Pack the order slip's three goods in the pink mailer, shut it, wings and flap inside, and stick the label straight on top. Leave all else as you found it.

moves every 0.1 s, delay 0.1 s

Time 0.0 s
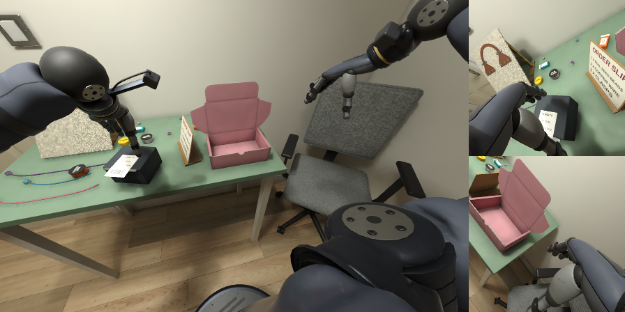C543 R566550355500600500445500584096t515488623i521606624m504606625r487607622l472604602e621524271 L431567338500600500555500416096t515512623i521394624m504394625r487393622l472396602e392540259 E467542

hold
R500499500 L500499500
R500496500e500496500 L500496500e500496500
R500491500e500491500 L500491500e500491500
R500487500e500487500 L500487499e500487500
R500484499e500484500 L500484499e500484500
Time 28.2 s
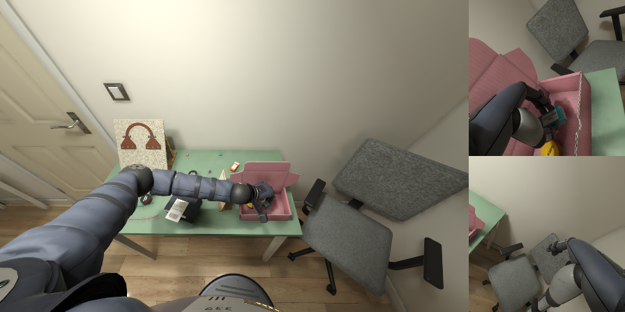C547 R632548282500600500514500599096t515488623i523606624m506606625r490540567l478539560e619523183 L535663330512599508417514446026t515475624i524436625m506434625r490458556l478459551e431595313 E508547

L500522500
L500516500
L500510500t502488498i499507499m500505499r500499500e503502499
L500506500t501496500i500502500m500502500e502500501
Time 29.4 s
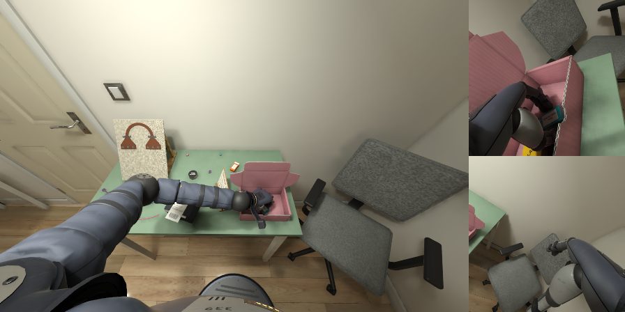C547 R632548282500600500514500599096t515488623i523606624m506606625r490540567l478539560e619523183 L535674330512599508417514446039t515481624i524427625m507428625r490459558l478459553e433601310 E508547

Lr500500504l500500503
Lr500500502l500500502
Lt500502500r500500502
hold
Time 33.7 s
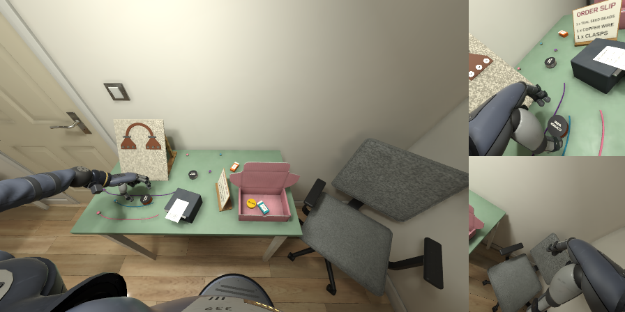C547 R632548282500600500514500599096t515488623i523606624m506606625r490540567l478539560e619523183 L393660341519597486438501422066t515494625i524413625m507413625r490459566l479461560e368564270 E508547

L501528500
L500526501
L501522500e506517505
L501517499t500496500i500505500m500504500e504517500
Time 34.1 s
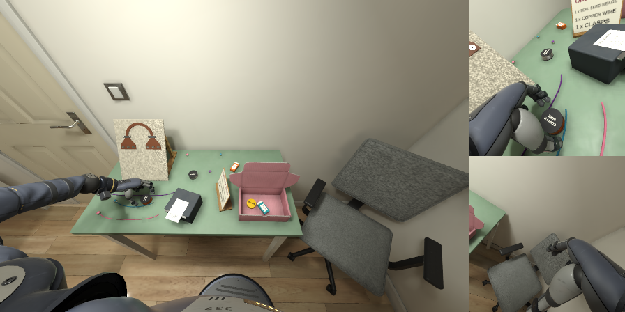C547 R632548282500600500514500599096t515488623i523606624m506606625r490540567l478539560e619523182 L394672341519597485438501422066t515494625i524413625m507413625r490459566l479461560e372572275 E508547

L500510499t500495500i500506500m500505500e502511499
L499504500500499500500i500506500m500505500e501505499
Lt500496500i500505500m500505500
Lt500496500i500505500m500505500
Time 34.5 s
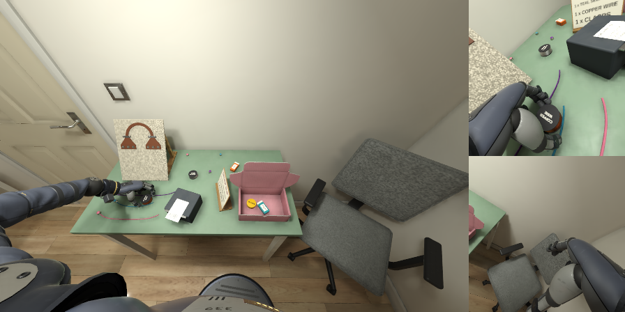C547 R632548282500600500514500599096t515488623i523606624m506606625r490540567l478539560e619523183 L393675341520597485439501421056t515489625i524420625m507418625r490459566l479461560e372575275 E508547

Lt500496500i500505500m500505500
Lt500496500i500505500m500505500
Lt500496500i500505500m500505500
Lt500496500i500505500m500505500
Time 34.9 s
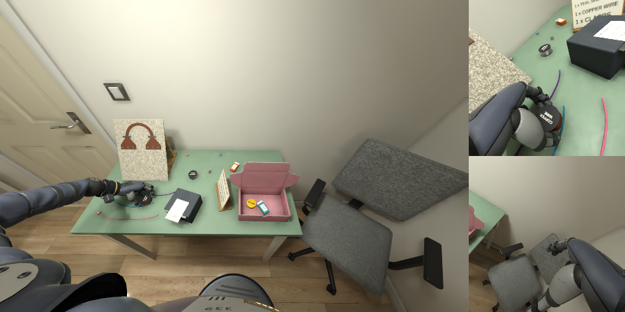C547 R632548282500600500514500599096t515488623i523606624m506606625r490540567l478539560e619523183 L394675341520597486439501421045t515484625i524426625m507423625r490459566l479461560e372575274 E508547

Lt500495500i499502500m499505500
Lt500501500i499499500m499502500
L500499500t500494499i499503499m500502499
L500489500t501488498i500506499m500504498r500500497l500500498
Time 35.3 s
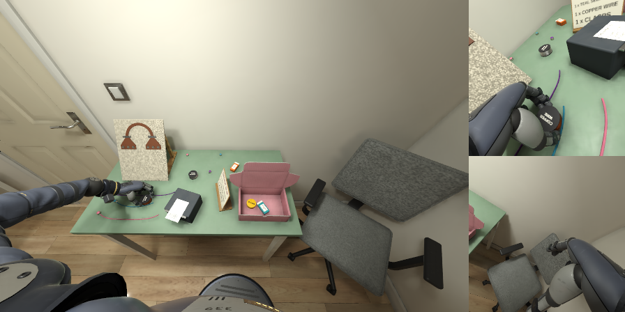C547 R632548282500600500514500599096t515488623i523606624m506606625r490540567l478539560e619523183 L393675341520597486439501421043t515484625i523427625m506426626r490459566l479461560e372575275 E508547

L503477500t501484497i500508499m500506498e492489488
L516470499i499507499m500507498r500500497l501500497e490486484
L531469497499501500500t501485497i499508498m500508498r500500497e492483488
L541471497499502500500l501500498e495484494
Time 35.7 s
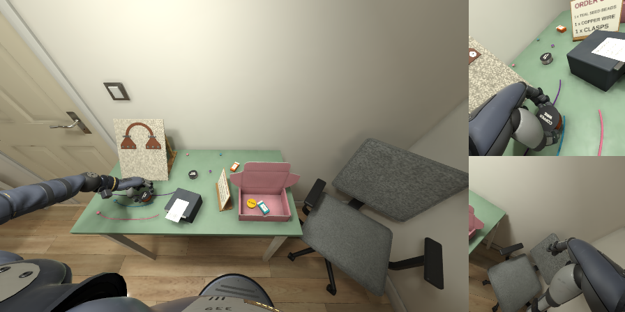C547 R632547282500600500514500599096t515488623i523606624m506606625r490540567l478539560e620522183 L401663340519597485438500421039t515482624i524429625m506426625r490460562l479461556e369568269 E508547

L545474497499502500500i499508499r500500497l500500498
L546476497498502499500
L546476496r500500497l500500498
L546477495498501499500
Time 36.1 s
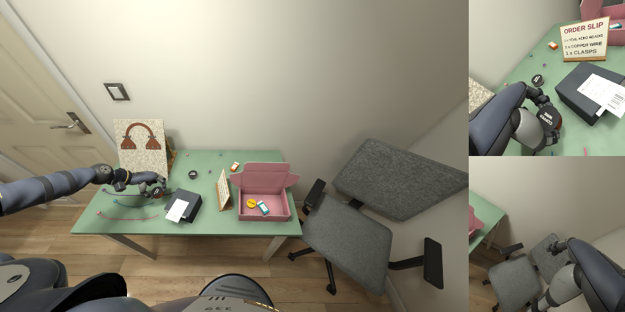C547 R632548282500600500514500599096t515488623i523606624m506606625r490540567l478539560e619523183 L418654339519597483436499423039t515482624i524429626m507427625r490460559l479461554e368565268 E508547

L546477495498501499500r500499498l500499498
L548478495498501499500
L548480494499501500500
L548482494499501500500r499499499l500499499
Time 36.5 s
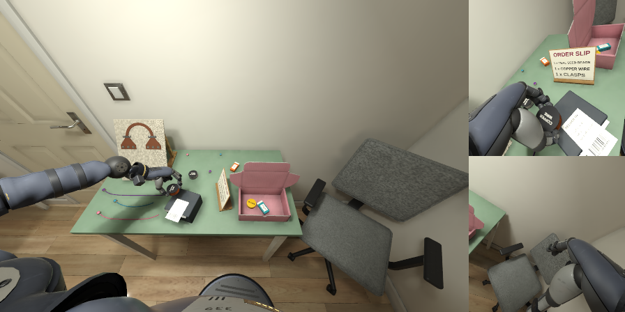C547 R632548282500600500514500599096t515488623i523606624m506606625r490540567l478539560e619523183 L439644337519596480435498424039t515482624i524429626m507427625r491459557l479460552e369564271 E508547

L548483493499501499500e509502520
L549485492499500499500
L550488491r500498499l500499499
L551492490499499500500
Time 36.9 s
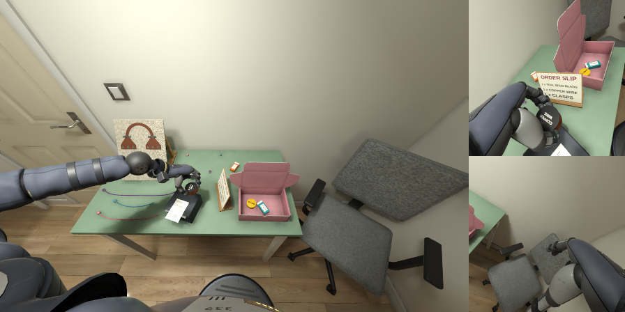C547 R632548282500600500514500599096t515488623i523606624m506606625r490540567l478539560e619523183 L461637333519596479434497425039t515482624i524429626m507427625r490458556l478459551e372566279 E508547

L551495491
L551499491499499500500
L551502492499498500500
L551505492500497499500e534520530
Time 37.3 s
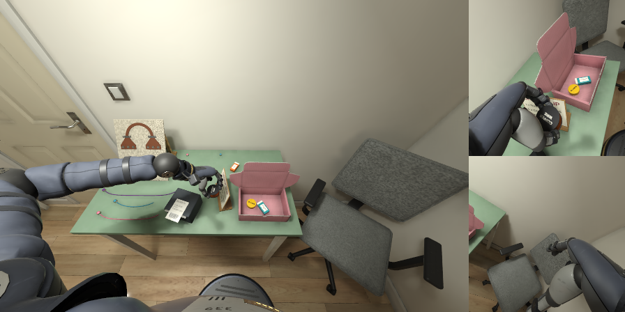C547 R632548282500600500514500599096t515488623i523606624m506606625r490540567l478539560e619523183 L483636329519596478435496424039t515482624i524429626m507427625r490457556l478458551e382572292 E508547

L551506493501497499500
L550508494501497500500
L550510496500496500500
L550512498501495500500
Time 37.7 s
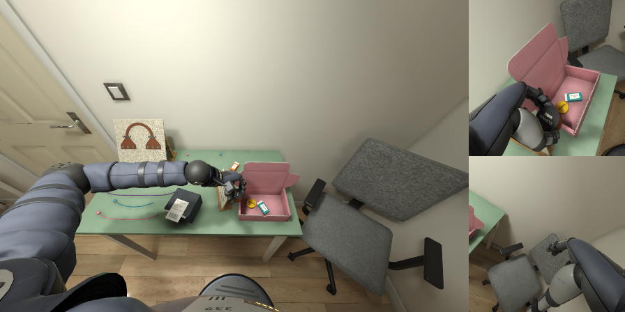C547 R632548282500600500514500599096t515488623i523606624m506606625r490540567l478539560e619523183 L506639326520596479438496421039t515482624i524429626m507427625r490457556l478458551e398582304 E508547

L549515499502494500500e549522515
L548517502502494501500e550521511
L547519504502493501500e551522506
L546520506502492500500
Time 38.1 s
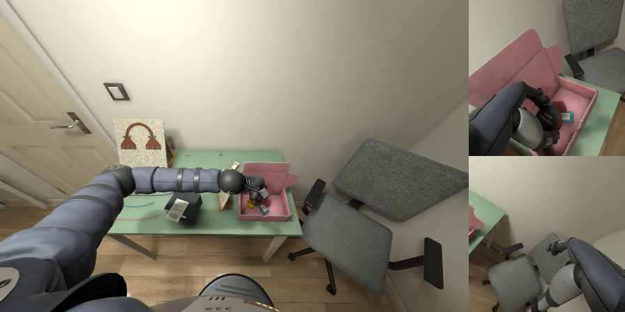C547 R632548282500600500514500599096t515488623i523606624m506606625r490540567l478539560e619523183 L528646327521596483445497416039t515482624i524429626m507427625r490457556l478458551e420593311 E508547

L543521507503492500500
L535517506503493500500
L525513504502495500500
L512507503501497500500
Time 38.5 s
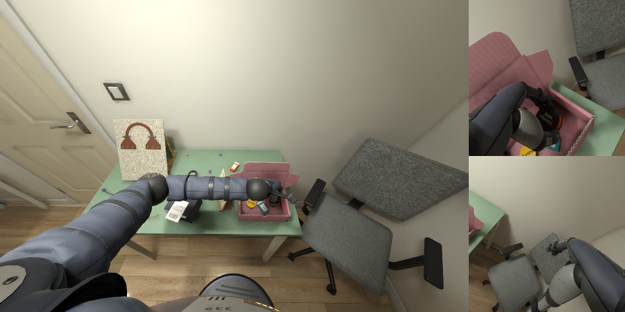C547 R632548282500600500514500599096t515488623i523606624m506606625r490540567l478539560e619523183 L545654329522597489455500411039t515482624i524429626m507427625r490457556l478458551e440601310 E508547

hold
hold
hold
hold
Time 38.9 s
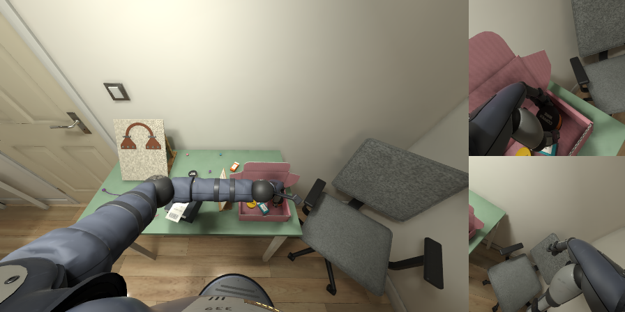C547 R632548282500600500514500599096t515488623i523606624m506606625r490540567l478539560e619523183 L547655330522597489457500410039t515482624i524429626m507427625r490457556l478458551e445603309 E508547

hold
L500510500
L500520500i498509498m500507499e503505496
L500526500e504506495
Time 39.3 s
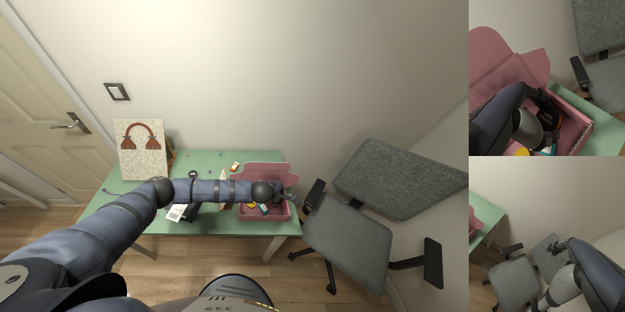C547 R632548282500600500514500599096t515488623i523606624m506606625r490540567l478539560e619523183 L547658330522597489457500410039t515482624i524429626m507427625r490457556l478458551e444603309 E508547

L500527501
L500525500
L500521499
L500516500
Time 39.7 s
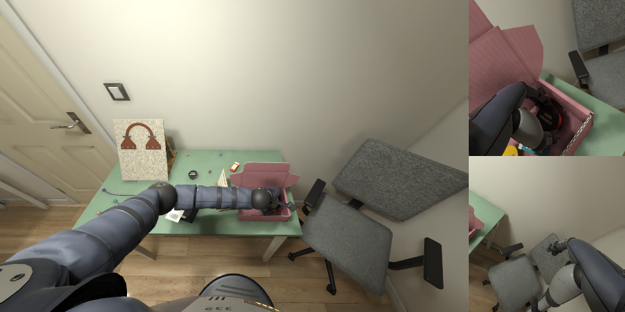C547 R632548282500600500514500599096t515488623i523606624m506606625r490540567l478539560e619523183 L548671330522597489456500410039t515482624i523429626m507427626r490457556l478458551e447608305 E508547

L500511500t501489499i499506499m500505499
L499506500t500496500i500502500m500502500
L499503500t500501500i500499500m500499500
Lt500502500i500498500m500498500
